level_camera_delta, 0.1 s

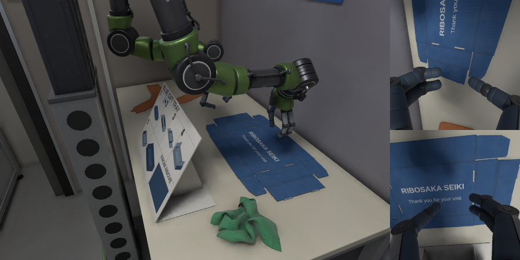R 281 493 779, 0 100 0, 31 0 -95, 50, tips 0 -34 146, 12 33 147, -12 33 147. L 91 491 980, 40 91 13, -86 42 -29, 41, tips 0 30 130, 12 -29 131, -12 -29 131. Base. Camera 625, -2 53 85, 100 4 0

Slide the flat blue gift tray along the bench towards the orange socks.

R499500501500500500501t500500500i500500500m500500500 L499500501500500500499t500500500i500500500m500500500 B517482495
